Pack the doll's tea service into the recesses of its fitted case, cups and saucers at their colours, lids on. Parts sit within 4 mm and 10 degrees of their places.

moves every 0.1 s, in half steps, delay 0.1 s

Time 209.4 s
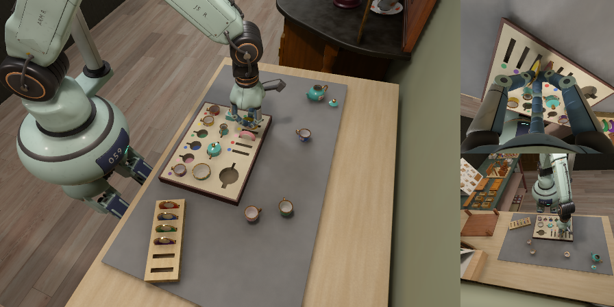C553 R501649387501600499464500407001t500489646i507504646m493504645e437528387

R500502498500502500500
R500506498
R502508498502502500500
R502510498
R500510500
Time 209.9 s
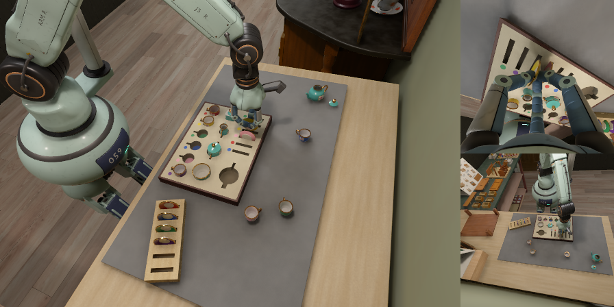C553 R501650387501600500462500407001t500489646i507504646m493504645e437528386

R500510502
R502508504
R502510504
R500510502
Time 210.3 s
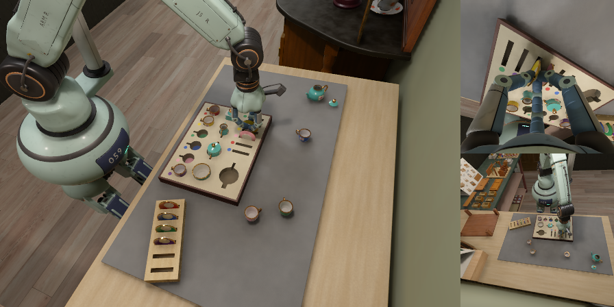C553 R501652387501600500462500407001t500489646i507504646m493504645e438530386

R500510500t500513493m504491496
R500510500
R500510500
R500508500
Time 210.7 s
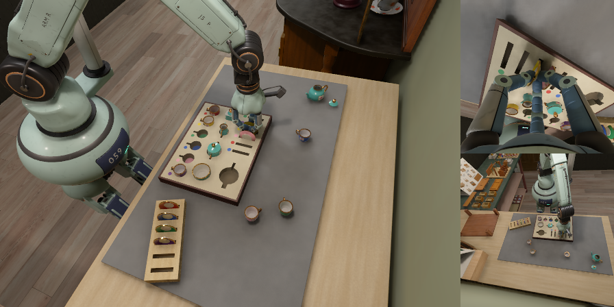C553 R502654388501600500462500407002t500489646i507504646m493504645e440531386

hold
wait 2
Rt500507497i498495498m502495498
Rt500501500i499500500m501500500
Rt500498500i502501500m498501500
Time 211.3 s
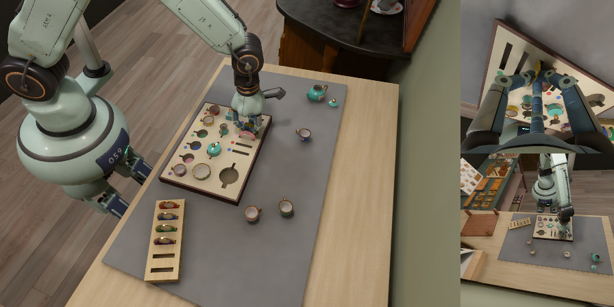C553 R502655388501600500462500407002t500489646i507504646m493504646e440531386

Rt500496500i504502500m496502500
Rt500496499i504502499m495502499
Rm496501500
Rt500499500i504502501m497502501
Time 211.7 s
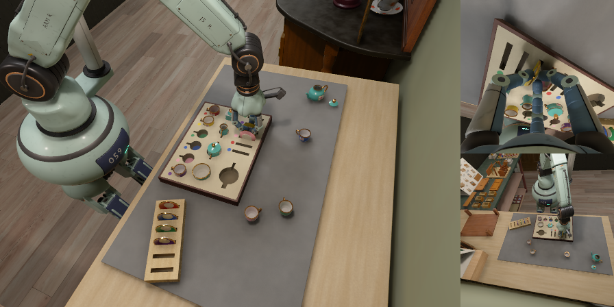C553 R502655388501600500462501407009t500485646i510506646m490506645e440531386

Rm497501501
Ri503501501m498501501
hold
Rt500499500m499501500
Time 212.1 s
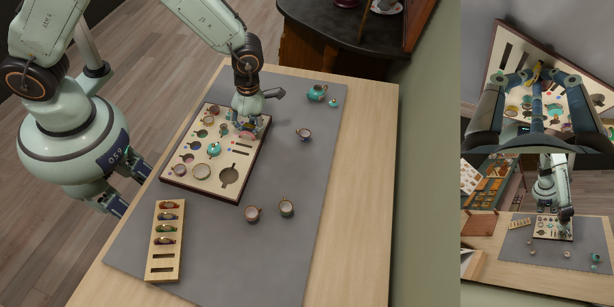C553 R502655388501600500462501407015t500484646i513508646m487508646e440531386

hold
hold
R500492502
R502482502
R502472502
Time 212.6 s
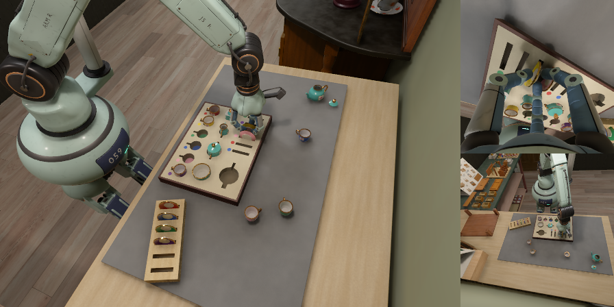C553 R502655388501600500462501407017t500483646i514508647m486508646e440531386

R498466500500498500500
R493464491500488500500
R486466481500474500500t500498500i502501500m498501500
R473476461500454500500
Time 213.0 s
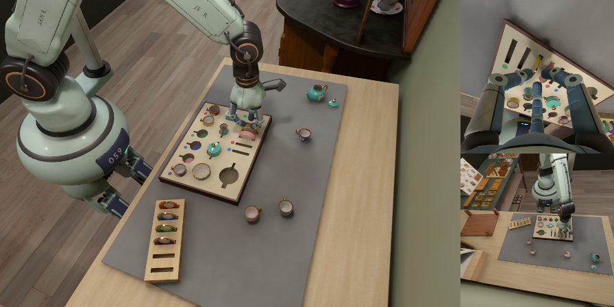C553 R501648387501600500466501406017t500483646i514508647m486508646e436527386

R465488447500434500500
R456494434502420500500i501501500
R452498431502414502500
R450500427502408500500
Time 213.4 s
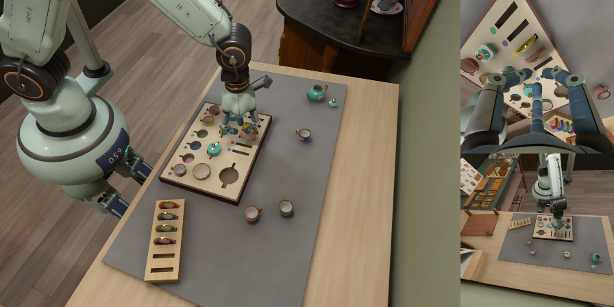C553 R494644377501600501510501401021t500481646i516509647m484509646e430523382

R452500427502410500500
R450500427500408502500
R450500427500408502500
R452500429500408502500
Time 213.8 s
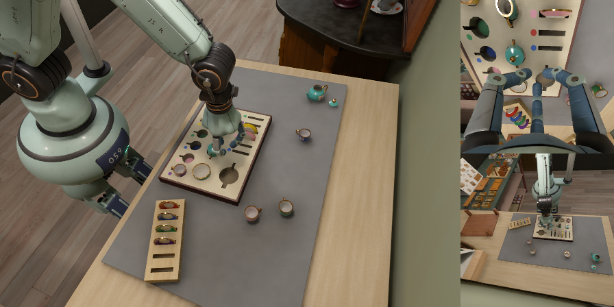C553 R483644361499600502571502429022t500481646i516509647m484509646e425520375

R452500429500410502500
R452500429500410502500
R450500427500408502500
R452500427500408500500
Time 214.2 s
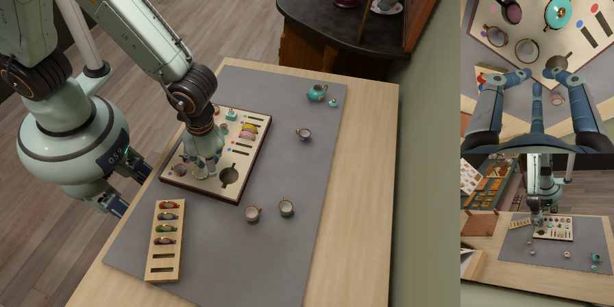C553 R472644345498600501599502489022t500481646i516509647m484509646e420518369

R452500429498410500500
R450500429498408502500
R450500429498408502500
R450500427498408502500
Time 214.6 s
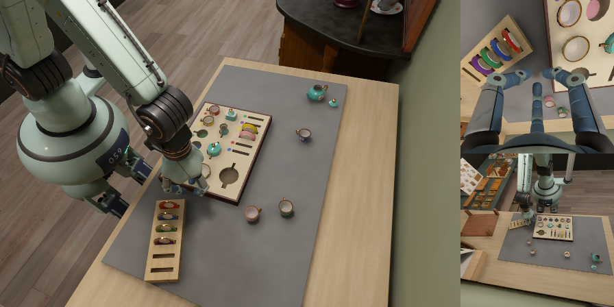C553 R462644329498600498584503554022t500481646i516509647m484509646e416517364

R450500427498410500500
R452502429498414500500
R457504438498422500500
R466510451498438502500
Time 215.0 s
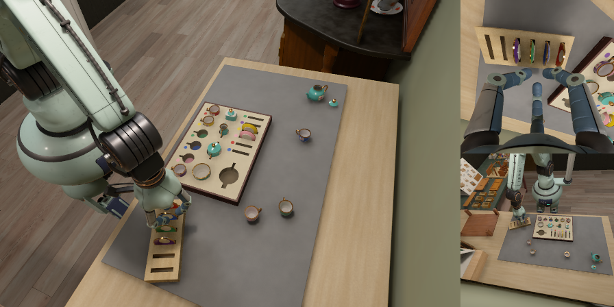C553 R451645314499600496533504594022t500481646i516509647m484509646e412517358

R479514468498460502500
R491514483498478500500
R497512494
R498508500
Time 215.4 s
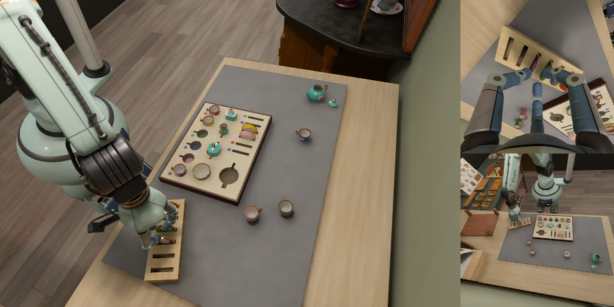C553 R446647306500600495500505600022t500481646i516509647m484509646e411519353

R500502500500500500500
hold
hold
hold
R502508500500498500500
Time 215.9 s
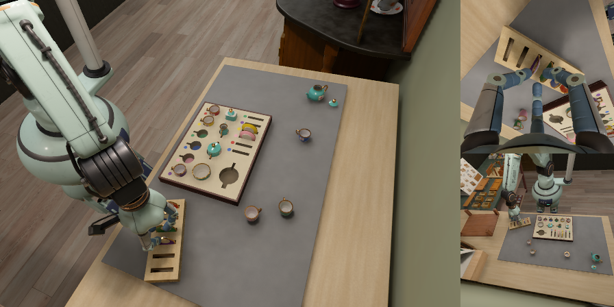C553 R446648305500600495499505600022t500481646i516509647m484509646e411519353

R504516498500498502500
R502522498500498502500
R500526500
R500526500
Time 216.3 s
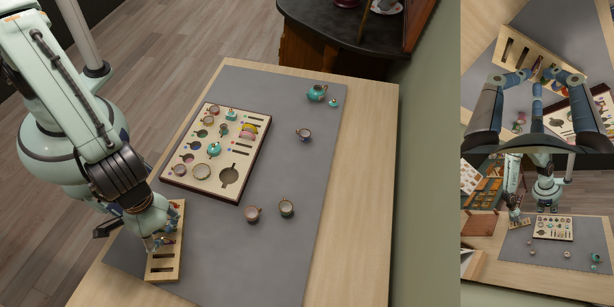C553 R446652305500600495498505600022t500481646i516509647m484509646e413521351

R500522500t500504500i496498500m503498500
R500514500
R500506500t500504500i496497500m504498500
Rt500504500i496497500m504498500
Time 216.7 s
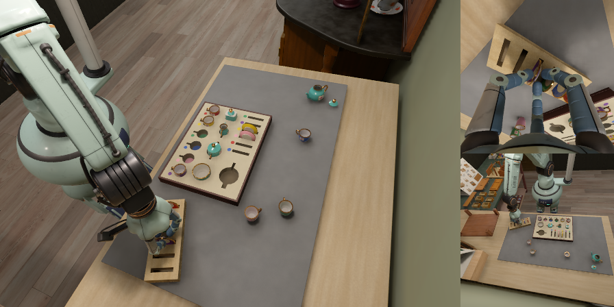C553 R446656305500600495498505600015t500484646i513508647m486508646e415523349

Rt500504500i496497500m504498500
Rt500504500i495498500m504498500
Ri497499500m504497500
Rt500501500m500499500
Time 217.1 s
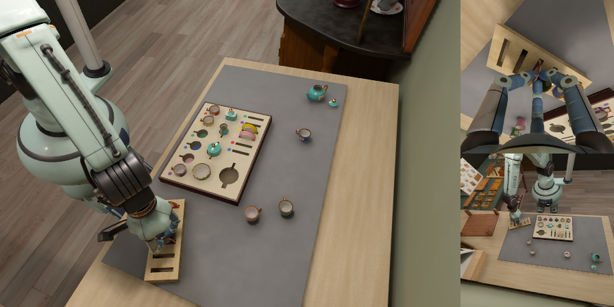C553 R446656305500600495498505600007t500488647i509506647m490506647e415523349

Rt500504498i494495496m505497497
Rt500509496i490492493m509494494
R500494500t500511494i487491492m513492492
R500486500t500511494i490492493m510493493
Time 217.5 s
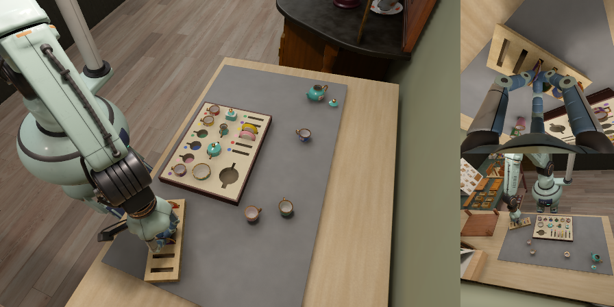C553 R446656305500600495498505600002t500489647i506505646m493505645e415523349

R500474500t500512494i490492493m509493494
R500462500t500511494m509492494
R500456500
R502454504500504500500
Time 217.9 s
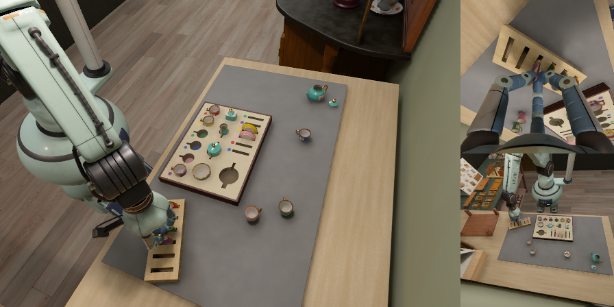C553 R446650305500600495498505600001t500490646i506504646m494505645e413520352

R511456517500518500500
R521462532500536500500
R534470551502558500500i491491493
R544480566502578500500
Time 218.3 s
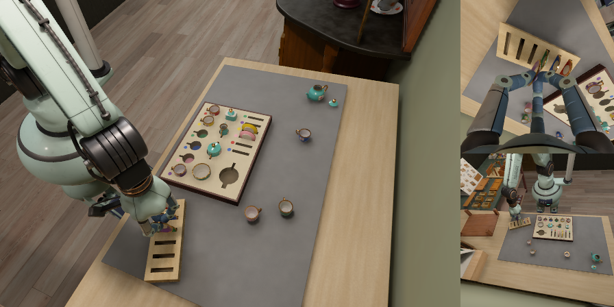C553 R449640310499600495517505598001t500490646i506504646m494505645e409516358

R551490577502590500500
R553498581502594500500m508491494
R555500581502596500500
R555500583502598500500
